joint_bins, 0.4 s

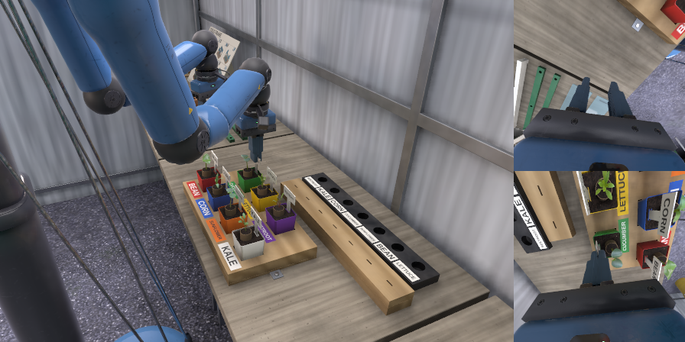R joints -33 15 87 0 -102 -47, 458 28 975, 0 0 -100, -98 17 0, 1. L joints 10 5 105 0 -110 90, 454 282 1001, 0 0 -100, -98 -17 0, 35. Torso joints 845. Base. Camera -31 -737 1457, 47 73 -50, 84 -55 -1

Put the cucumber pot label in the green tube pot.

128 128 128 128 128 128 24 128 128 128 128 128 128 96 128 128 128 128
